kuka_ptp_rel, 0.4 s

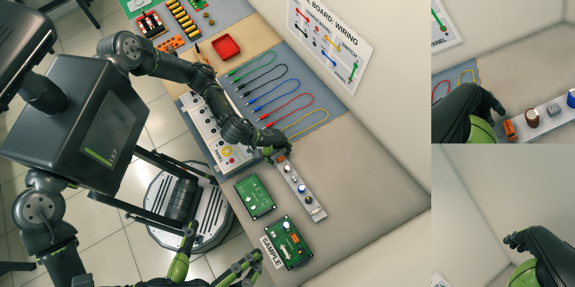R joints 46 44 -1 123 -105 74 -104, 465 -174 1278, 20 90 -39, 98 -16 13, 96, tips 15 -12 123, 21 106 124, 4 106 125, -13 107 122, -28 104 102. L joints 22 27 -43 111 -3 -89 95, 489 157 841, 24 -24 -94, -71 -70 0, 30, tips 15 -15 124, 15 -77 126, 6 -43 74, -10 -40 66, -21 -39 60. Torso joints 460. Camera 558 -192 1749, -30 34 -89, 94 29 -20

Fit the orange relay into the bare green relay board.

L: PTP_REL {A1 0.36, A2 0.25, A3 -1.22, A4 -1.41, A5 -0.01, A6 1.29, A7 1.21}
L: GRIP(20.2)
L: SET_thumb({thumb_x 0.0, thumb_y -5.8, thumb_z 0.0})
L: SET_index({index_x 0.2, index_y 7.8, index_z 0.1})
